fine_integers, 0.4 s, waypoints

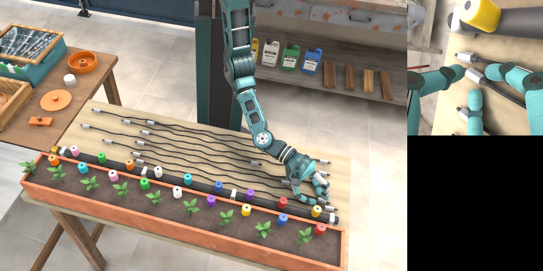R 573 282 22, 50 58 -65, -42 -49 -76, 29, tips 0 -23 152, 20 11 152, -20 11 152. Base. Camera 1106 -78 982, -63 0 -78, 0 100 0
57307,28189,2232,-21601,7995,-3713,2893,0,-2295,15213,1973,1139,15235,-1954,1128,15218,0,0,0

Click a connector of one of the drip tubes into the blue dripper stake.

57753,28413,2038,-21657,7929,-3725,2977,0,-2306,15213,1995,1132,15246,-2003,1137,15213,37,0,-11
